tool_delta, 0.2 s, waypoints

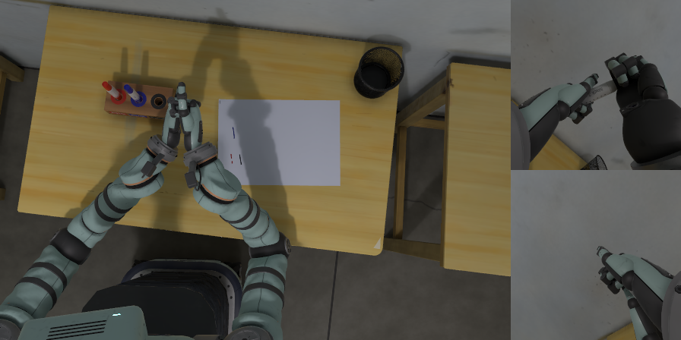R -187 1038 223, -89 -14 44, 45 -10 89, 0, tips 46 84 66, 20 40 48, 4 39 46. L -95 1109 225, 94 -26 22, 23 2 -97, 0, tips 54 -80 66, 18 -35 49, 4 -37 46. Base. Camera 1398, 0 100 9, 100 0 0

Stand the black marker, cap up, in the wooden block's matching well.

R493501500500502501500t505498501i500504498m500505498 L506502503500498501500t500500501i501497498m501496497 B500500500
